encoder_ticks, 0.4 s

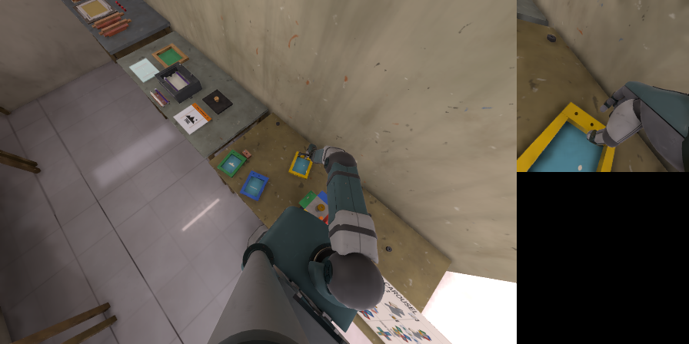R joints -29 101 53 -12 14, 604 323 848, -4 14 -99, 95 31 0, 28, tips 15 17 124, 15 77 125, 6 44 74. Torso joints 975. Base. Camera -18 210 1901, 27 24 -93, 66 -75 0
1722,3201,2653,1908,2203,28,15,17,124,15,77,125,6,44,74,975,0,0,2048

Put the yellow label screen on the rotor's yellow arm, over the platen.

1721,3269,2558,1933,2204,15,15,20,124,15,74,125,6,43,74,975,0,0,2048
